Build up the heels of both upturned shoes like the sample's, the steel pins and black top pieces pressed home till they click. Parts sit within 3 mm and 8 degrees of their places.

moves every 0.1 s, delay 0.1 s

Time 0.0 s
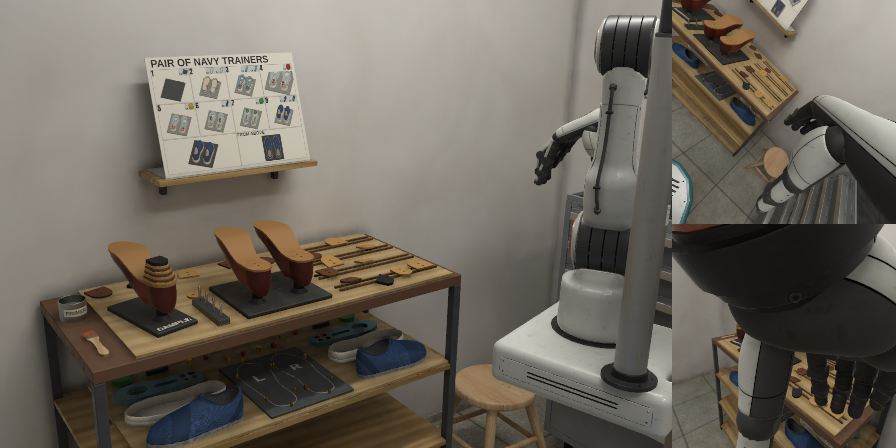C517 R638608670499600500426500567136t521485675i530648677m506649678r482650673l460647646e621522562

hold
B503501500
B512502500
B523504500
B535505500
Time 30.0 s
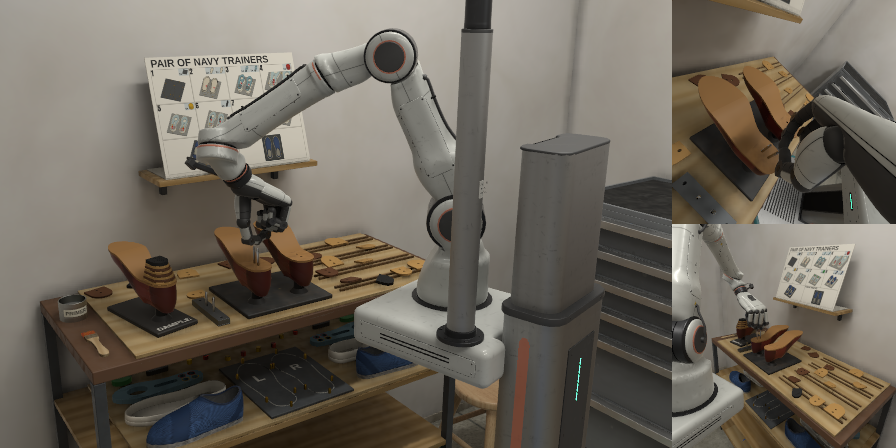C517 R452643654500600500566500575000t523558654i527572656m509564589r485561579l468560572e525529612

Rt503511494i502491495m500500499r500501499l500500499
Rt503506496i502495497m500501496r500501497l500501497
Rt501501498i499500499
Rt501499499i500502500m500501498r500501498l500501498
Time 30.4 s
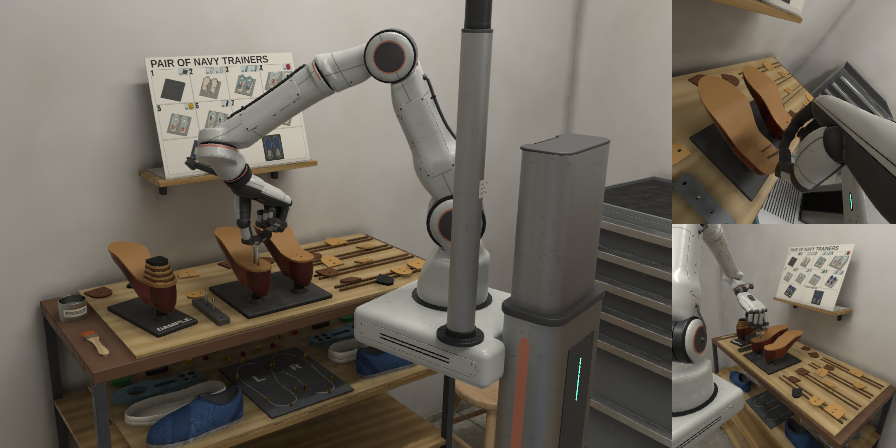C517 R452643654500600500566500575000t523558654i529573656m509565586r485562577l468561570e524529612

Rt501496500i500505501m500498505r500499502l501498502
Rt501492500i500510501m500497514r501495507l502496510
Rt501490501i499512501m499499514r501495516l502495512
Ri498509501m500500509l501497511
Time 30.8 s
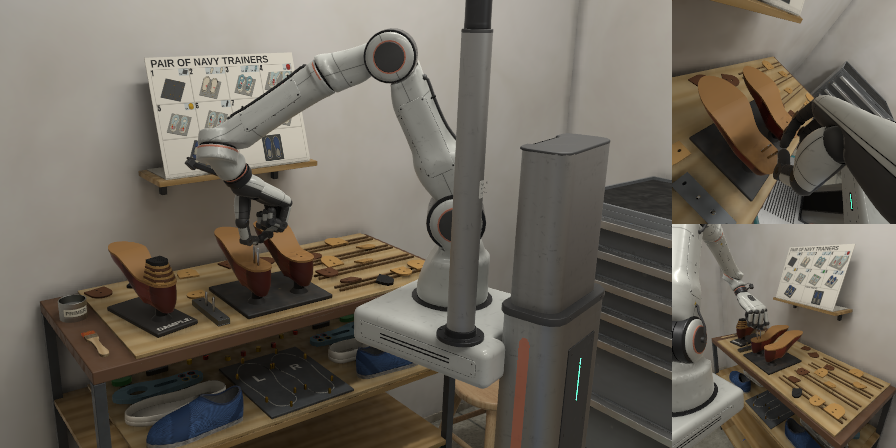C517 R452643654500600500566500575000t524552654i528581657m509562594r486558582l469557575e524529612

Ri498504500m500500508
Rt500499500m500499506
Rt500501500i499499500r499500501l501500502
hold
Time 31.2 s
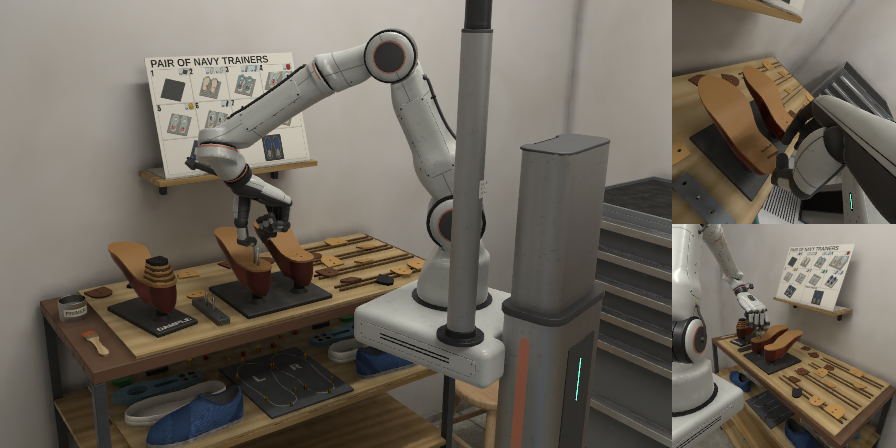C517 R452643654500600500566500575006t524547655i526587657m509562605r486557593l470555584e525529612

R501498501i499499500l501500501
R501496501t500501500
R501491500
R499487499
R491490496500499500500
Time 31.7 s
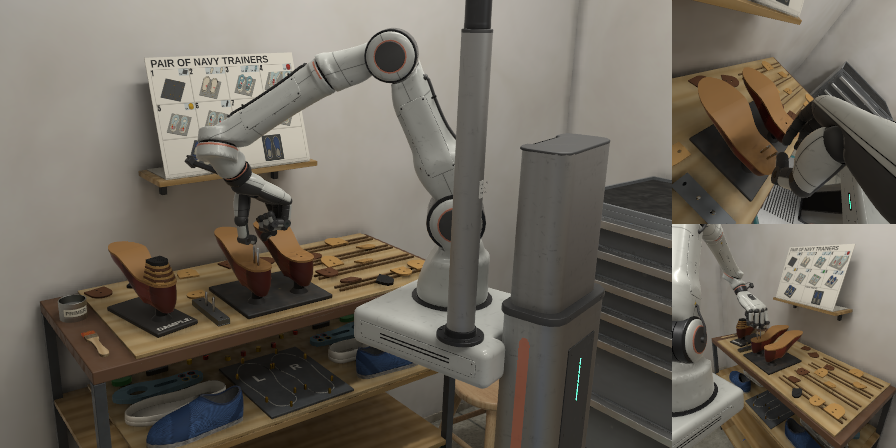C517 R452640654500600500566500575005t524548655i525586657m509562605r486557594l470555585e526529612

R481499491500498500500
R471514485500496500500
R465526481500494500500
R466534479500492500500
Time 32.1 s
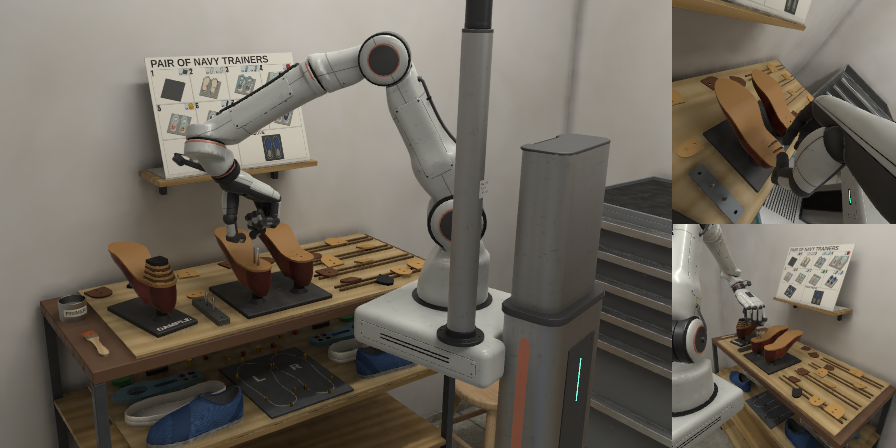C517 R444641650500600500563500578005t524548655i525586657m509562605r486557594l470555585e519532612

R469538479499491501500
R475540481499492502500
R481538486500494502500
R490529492
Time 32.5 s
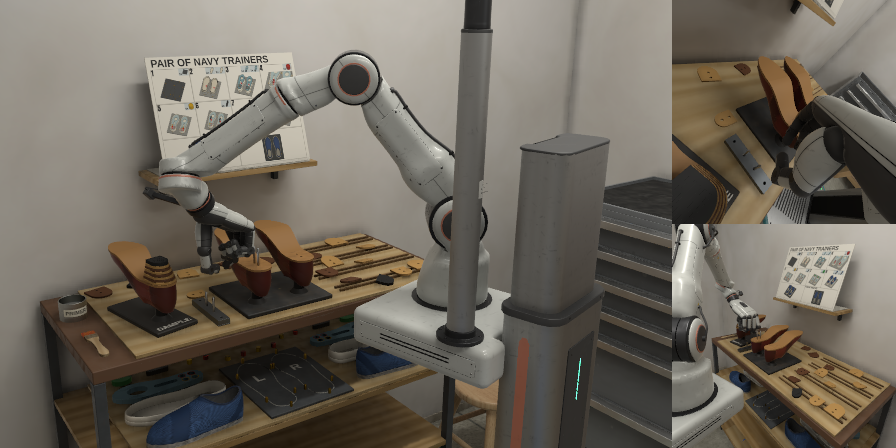C517 R429660641501600500553499585005t524548655i525586657m509562605r486557594l470555585e502543608

R497518497
R501507499499499501500t500501500
hold
R501499500
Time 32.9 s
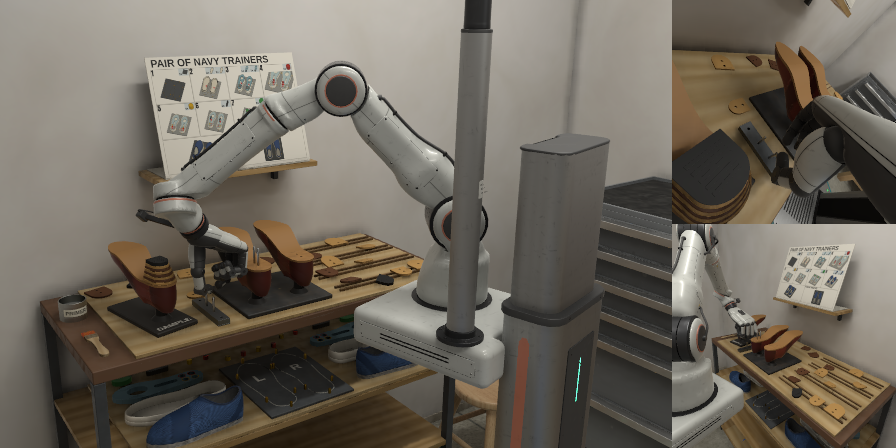C517 R427667639500600500551500586005t524548655i525586657m509562605r486557594l470555585e500545608

hold
hold
R501502500
R501505501
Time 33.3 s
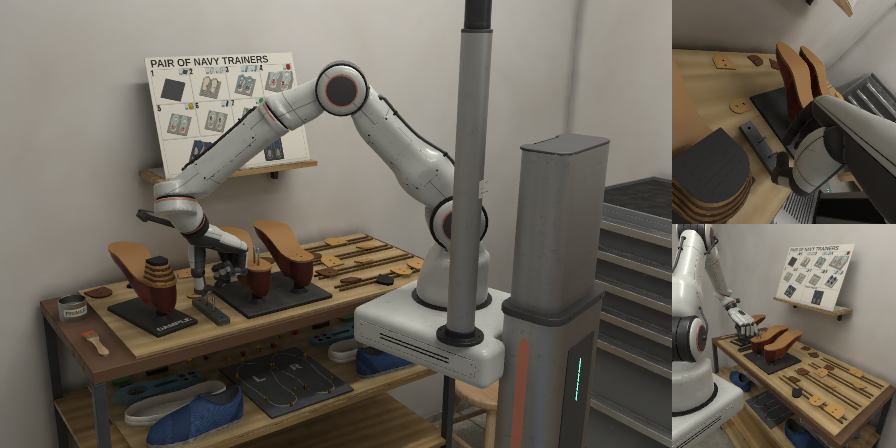C517 R427667639500600500551500586004t524549655i525586657m509562605r486557594l470555585e500545608

R501509501500501501500
R501511501t500503500i500497500
R501509500t500504500i501496500
R501505500t500504500i501495500
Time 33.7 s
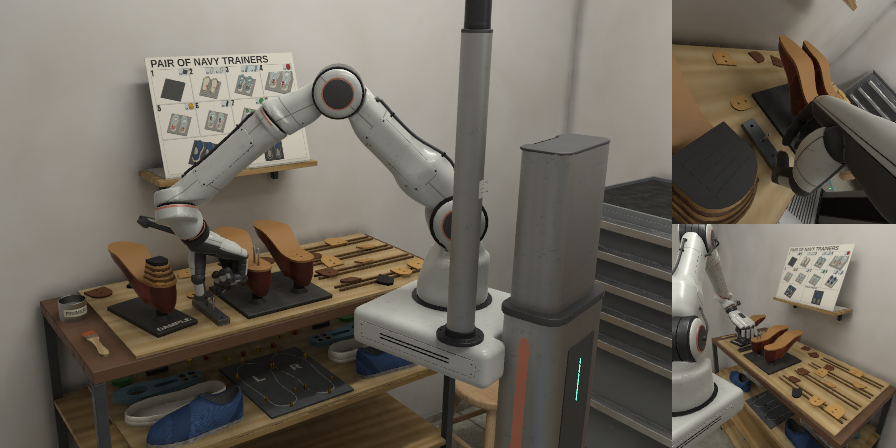C517 R427672640499600500552500586001t524551655i525584657m509562605r486557594l470555585e498547608

Rt500503500i501495500
Rt500503500i500495500
R502499500t500503500i500495500
Rt500504500i500495500
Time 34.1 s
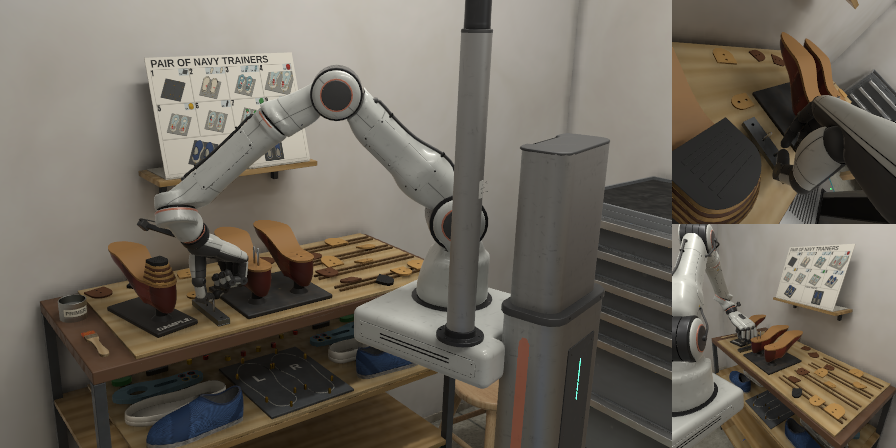C517 R427672640499600500552500586000t524554655i526579657m509562605r486557594l470555585e498547608

Rt500504500
Rt500501499i500498498
Rt501502498i501496497m500500497r500501497l500501498
Rt500504498i501494497m500500496r500501496l501501497
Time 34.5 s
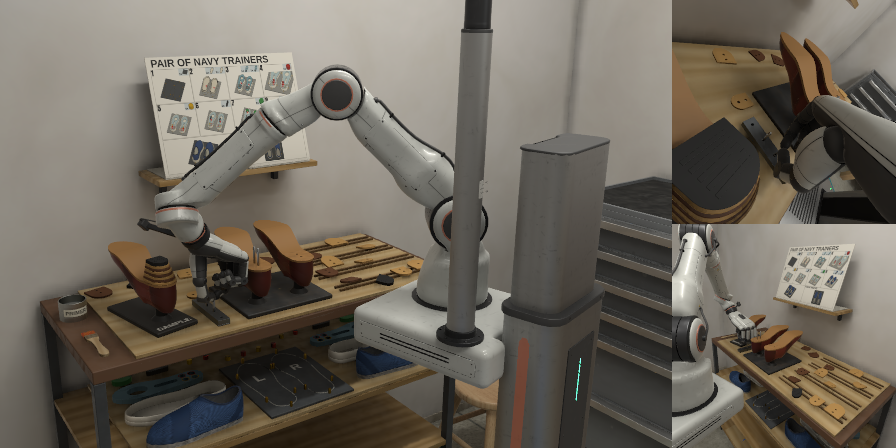C517 R427672640499600500552500586000t524556655i526577657m509562605r486557594l470555585e498547608

Rm500500496l501500496
R501498500m500500496r500501497l500500497
R501497500t501504498
R501496500t501505497r500501498l500501498
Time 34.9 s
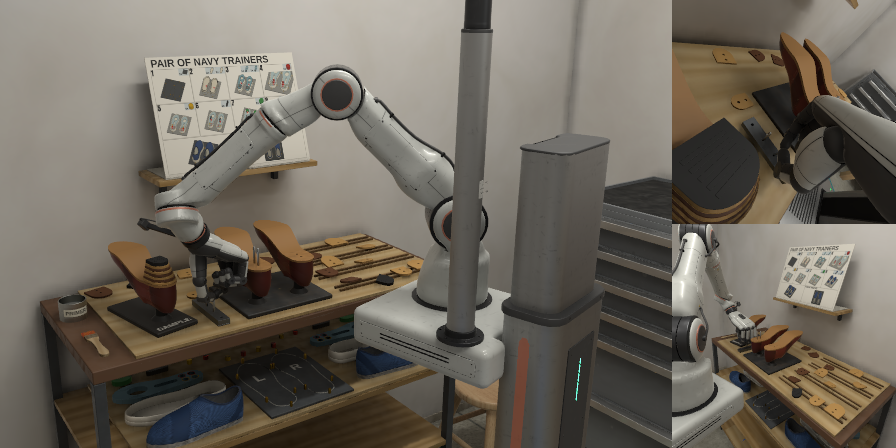C517 R427672640499600500552500586000t524555655i526576657m509562600r486558589l470556580e498547608

R501494500m500500498r500500498
R501491500t501506497i501495498m500500497r500500497l501501498
R502488500t501507497i501494497m500500496r500501496l501501497
R503482500t501505497i501495497m500500496r500501496l501501497
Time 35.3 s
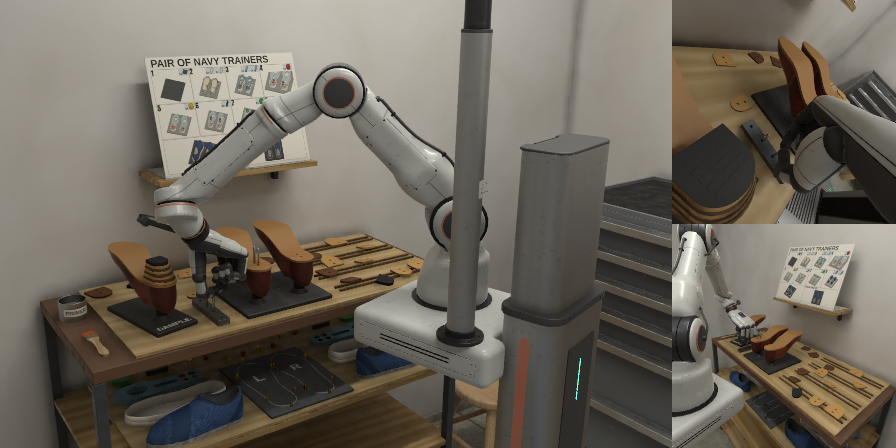C517 R427669639499600500552501586000t524556655i526576657m509562596r486559586l470557578e500545608

R505475500m500500496r500501496l500501497
R513466500m500500496r499501496l500501497
R522461500t501506497m500501496l500501497
R531460502t501507497i501494497r499501497
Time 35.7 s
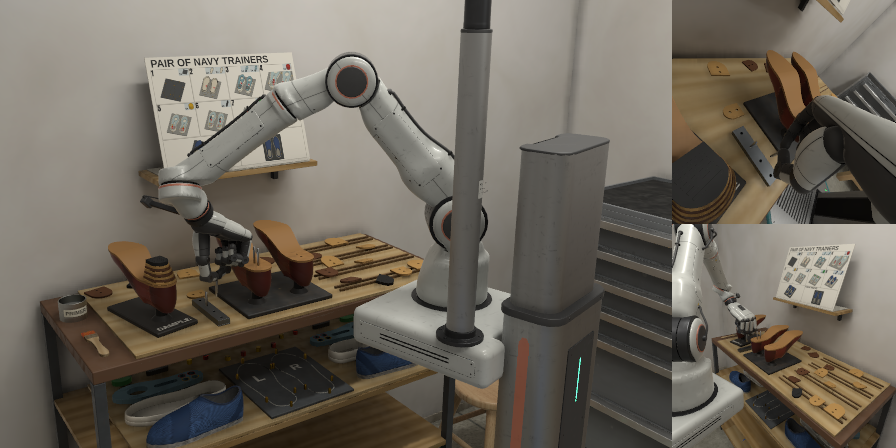C517 R432655639499600500552501586000t524555655i526576657m509562591r486560581l469559574e509537608

R536464506t501508496i501493496m500502498r500502498
R540469511t502509496i502492496
R542474517t502510495i502491495
R543479524t502512494i502490494
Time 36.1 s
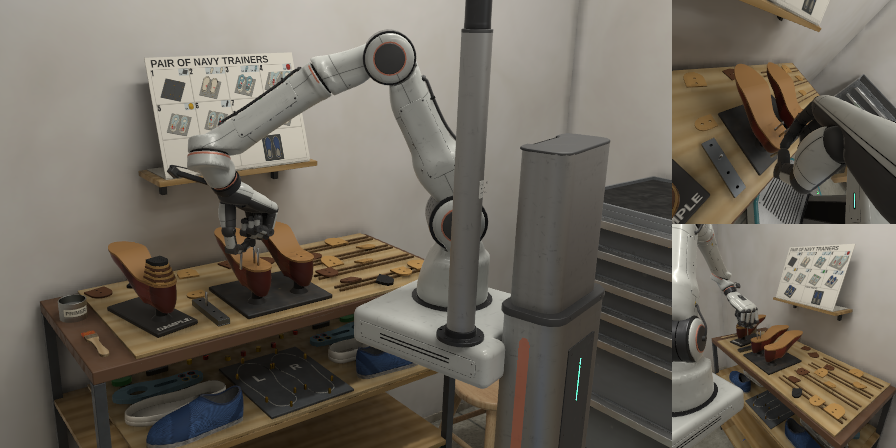C517 R448641644498600500551501586000t524556655i527576657m509564589r486561579l469559573e528528609

R541484529
R539489534t502511494
R536494539
R532498542
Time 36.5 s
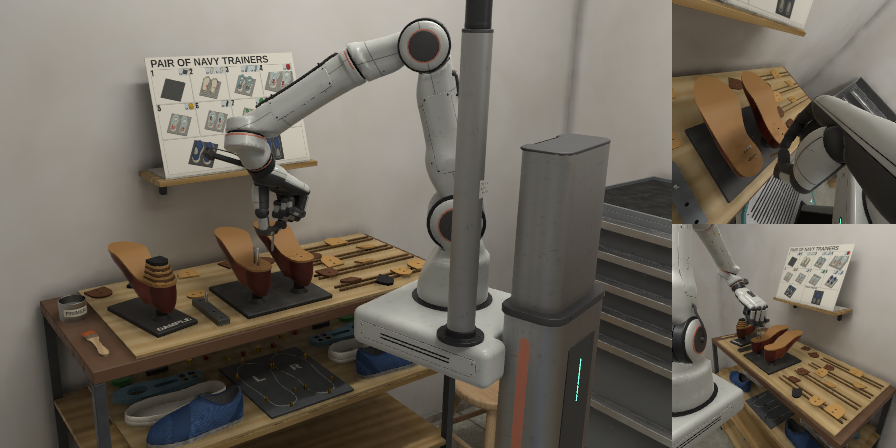C517 R465636658498600499551502586000t524556655i526576657m509564589r486561579l469559572e543523610

R528502542
R522508538
R515512531
R508513518
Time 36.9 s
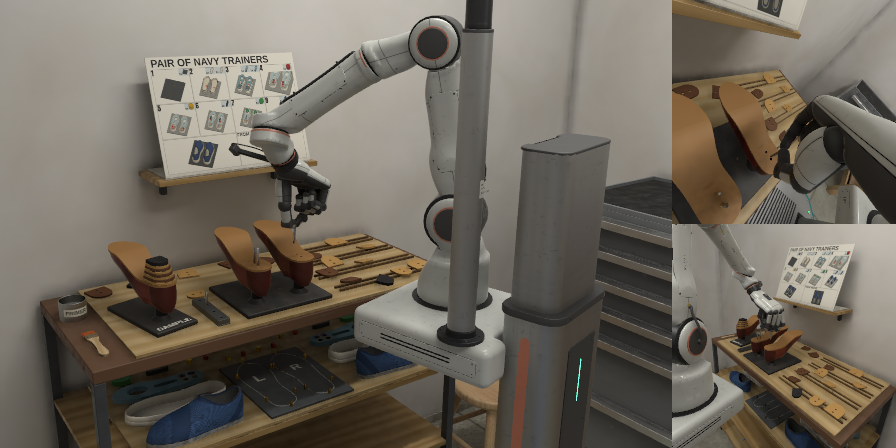C517 R474638673499600498551502586000t524556655i526576657m509564589r486561579l469559572e547523611

R503512507
R501507501
Rt502508496i502493496
Rt501506497i501496498
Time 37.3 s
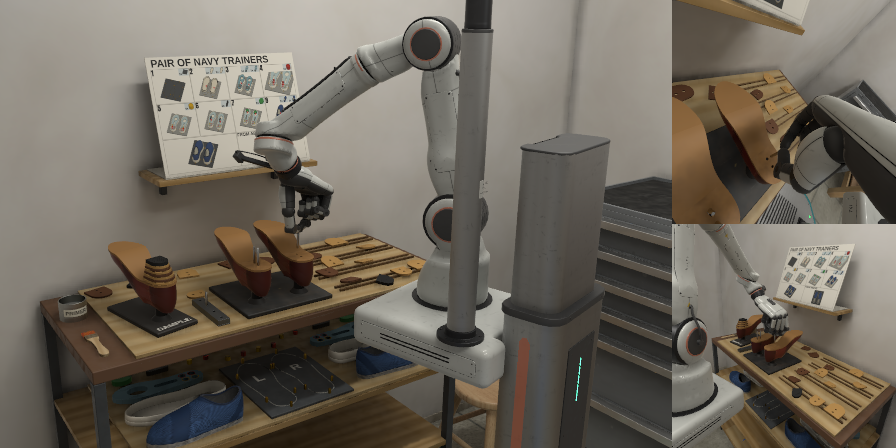C517 R475642676499600500552501586000t524556655i526576657m509564589r486561579l469559572e544523613

hold
hold
hold
R500503499
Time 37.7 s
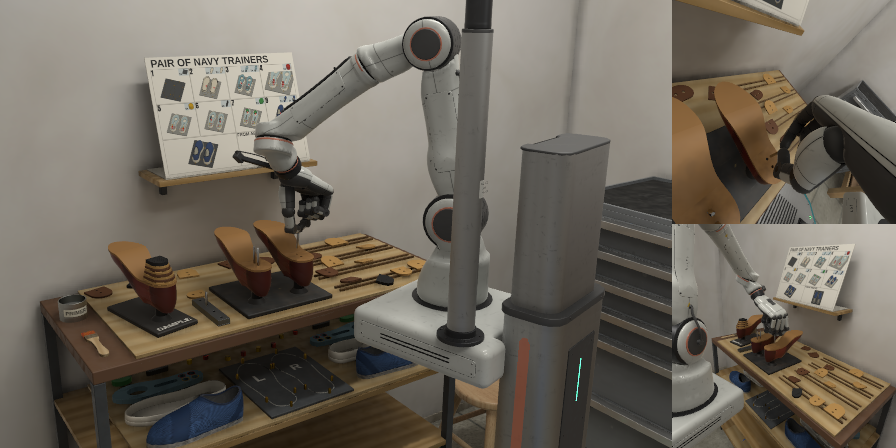C517 R475642676499600500552501586000t524556655i527576657m509564589r486561579l469559572e544523613

R499505498
R499506498
R500505499
R501503500
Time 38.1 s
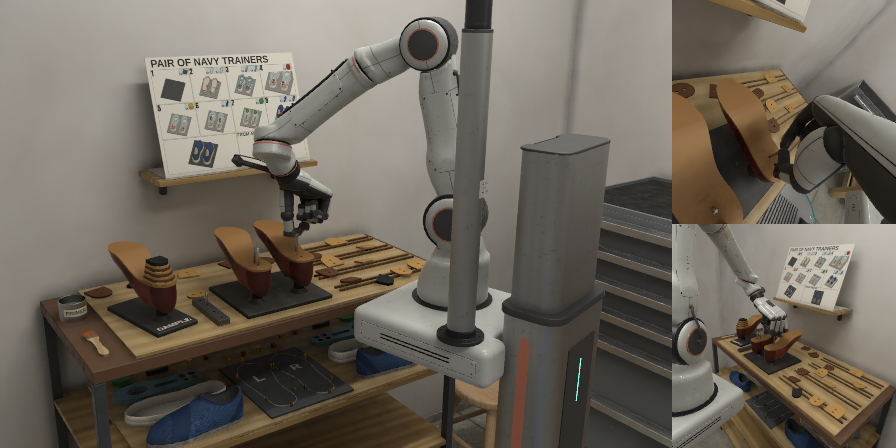C517 R474645675499600500552500586000t524556655i527576657m509564589r486561579l469559572e543524613

R501502501
R502502501
R502502501
R501501500
